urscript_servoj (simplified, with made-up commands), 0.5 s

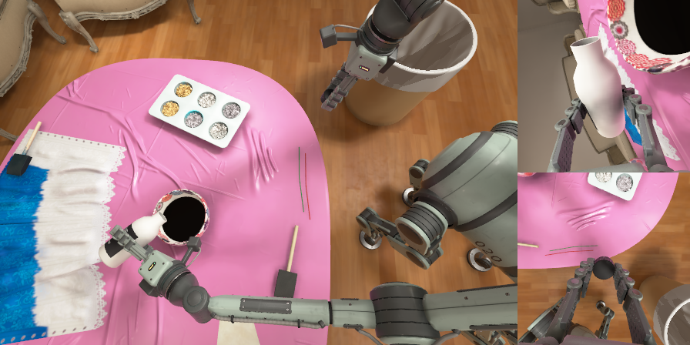R joints 82 -5 -88 74 -106 79 -132, 546 207 237, 18 16 -97, 54 -84 -4, 35. L joints 17 37 35 47 83 -33 13, 612 758 128, 91 28 -31, -32 -3 -95, 55. Torso joints 212. Camera 360 547 732, 28 -19 -94, -63 -77 -4
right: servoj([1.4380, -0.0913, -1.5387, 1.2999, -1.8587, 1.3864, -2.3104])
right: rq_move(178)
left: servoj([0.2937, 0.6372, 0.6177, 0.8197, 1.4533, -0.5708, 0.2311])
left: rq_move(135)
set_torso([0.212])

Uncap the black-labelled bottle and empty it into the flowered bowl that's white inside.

right: servoj([1.4380, -0.0908, -1.5386, 1.3009, -1.8588, 1.3864, -2.3100])
right: rq_move(202)
left: servoj([0.2884, 0.6337, 0.5908, 0.8483, 1.4283, -0.5451, 0.1013])
left: rq_move(156)
